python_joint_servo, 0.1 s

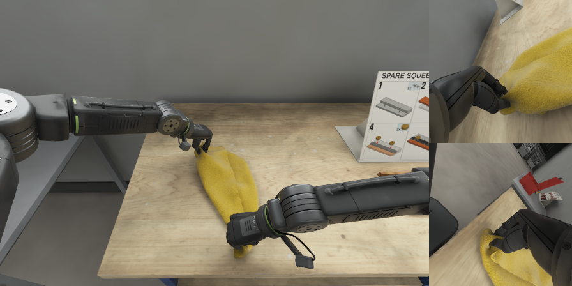R joints 82 53 -111 142 60 -40 -3, 287 -60 912, 10 1 -100, -9 100 0, 0, tips 14 28 105, 20 40 105, 5 39 105, -8 36 47, -18 35 43. L joints 97 28 -118 88 94 -28 5, 574 36 934, 1 -1 -100, -58 82 -2, 5, tips 12 -21 105, 20 -39 104, 5 -39 105, -8 -36 47, -18 -35 43. Torso joints 747. Base. Head 0 46. Camera 136 0 1418, 70 0 -72, 0 -100 0
right.servo_j([1.426, 0.927, -1.939, 2.471, 1.050, -0.699, -0.044])
right.gripper.move(0.000)
right.move_thumb(0.014, 0.028, 0.105)
right.move_index(0.020, 0.040, 0.105)
right.move_middle(0.005, 0.039, 0.105)
right.move_ring(-0.008, 0.036, 0.047)
right.move_little(-0.018, 0.035, 0.043)
left.servo_j([1.692, 0.491, -2.060, 1.539, 1.640, -0.481, 0.084])
left.gripper.move(0.005)
left.move_thumb(0.012, -0.021, 0.105)
left.move_index(0.020, -0.039, 0.104)
left.move_middle(0.005, -0.039, 0.105)
left.move_ring(-0.008, -0.036, 0.047)
left.move_little(-0.018, -0.035, 0.043)
torso.move(0.747)
base.move(0.000, 0.000, 0.000)
head.move(-0.001, 0.798)

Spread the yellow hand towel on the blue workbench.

right.servo_j([1.424, 0.927, -1.940, 2.469, 1.048, -0.697, -0.045])
right.move_thumb(0.017, 0.062, 0.087)
right.move_index(0.014, 0.025, 0.097)
right.move_middle(0.003, 0.025, 0.095)
right.move_ring(-0.009, 0.036, 0.047)
left.servo_j([1.786, 0.464, -2.025, 1.589, 1.657, -0.557, 0.166])
left.gripper.move(0.000)
left.move_thumb(0.016, -0.058, 0.089)
left.move_index(0.014, -0.024, 0.097)
left.move_middle(0.003, -0.024, 0.095)
left.move_ring(-0.009, -0.035, 0.047)
